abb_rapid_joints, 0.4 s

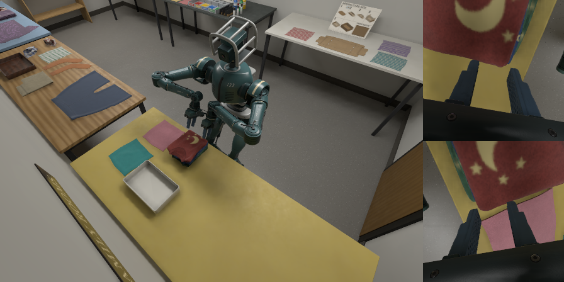R joints 93 30 -94 132 68 -92 14, 365 -74 135, 38 -1 -92, 92 -2 38, 35. L joints 90 29 -92 132 67 -94 13, 361 64 134, 38 0 -93, -93 0 -38, 38. Torso joints 360. Base. Camera 961 638 1125, -46 -41 -78, -65 76 -2
T_ROB_R: MoveAbsJ [93.0,30.3,-94.5,132.3,68.2,-91.5,13.6], vmax, fine, tool0;
T_ROB_R: g_MoveTo 34.8;
T_ROB_L: MoveAbsJ [90.3,28.6,-92.2,132.0,67.1,-93.6,13.1], vmax, fine, tool0;
T_ROB_L: g_MoveTo 37.5;
Set_torso [360.0];
Set_base [0.0,0.0,0.0];

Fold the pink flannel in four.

T_ROB_R: MoveAbsJ [94.6,35.1,-89.7,125.8,81.4,-90.5,1.6], vmax, fine, tool0;
T_ROB_R: g_MoveTo 40.5;
T_ROB_L: MoveAbsJ [91.6,31.9,-87.2,125.1,79.7,-93.0,2.8], vmax, fine, tool0;
Set_torso [364.8];
Set_base [0.0,0.1,0.0];
